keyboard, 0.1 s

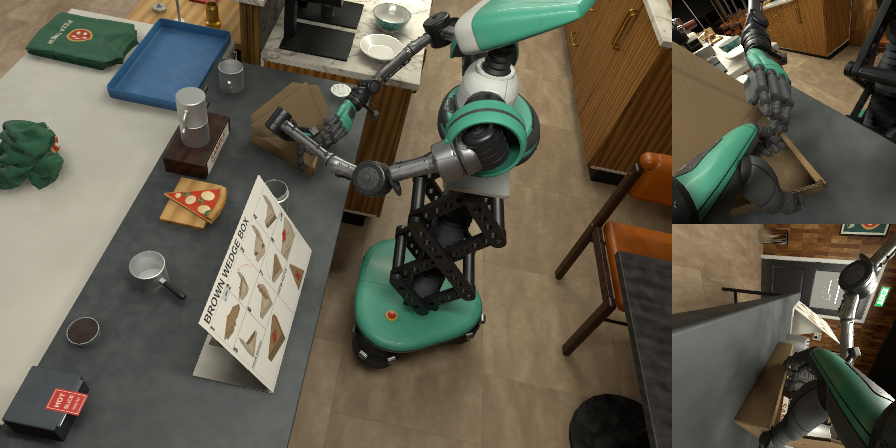R 75 1172 1338, -83 55 -14, 10 -9 -99, 96, tips 15 -11 122, 21 102 125, 4 106 126, -12 107 122, -28 104 102. L 32 1190 1242, 18 97 -16, -44 -7 -90, 69, tips 16 -4 124, 20 -88 125, 4 -89 125, -12 -90 122, -28 -91 109. Base. Camera 2096, 8 77 63, 99 -10 0

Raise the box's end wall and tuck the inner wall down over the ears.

R> x10 L> x15 index 1 1 0
